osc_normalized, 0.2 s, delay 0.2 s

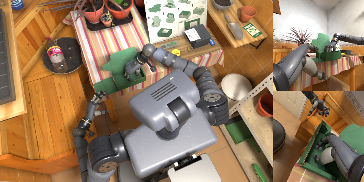R 500 -51 777, 0 -1 -100, -1 100 -1, 23, tips 15 28 124, 24 66 125, 6 66 125, -10 40 66, -22 39 60. L 402 154 787, 25 -90 -35, -68 9 -72, 96, tips 16 12 123, 24 -106 124, 6 -107 125, -10 -40 68, -21 -39 63. Base. Camera -84 161 1880, 40 -16 -90, -38 -93 0

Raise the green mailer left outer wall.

[0.000, 0.000, 0.000, 0.000, 0.000, 0.000, 0.55, 0.000, 0.000, 0.000, 0.000, 0.000, 0.000, 0.000, 0.000, 0.000, 0.000, 0.000, 0.000, 0.000, 0.000, 0.000, -0.066, -0.116, -0.141, -0.186, 0.151, 0.159, -1.00, 0.000, 0.000, 0.000, 0.000, 0.000, 0.000, 0.000, 0.000, 0.000, 0.000, 0.000, 0.000, 0.000, 0.000, 0.000, 0.000, 0.000, 0.000]
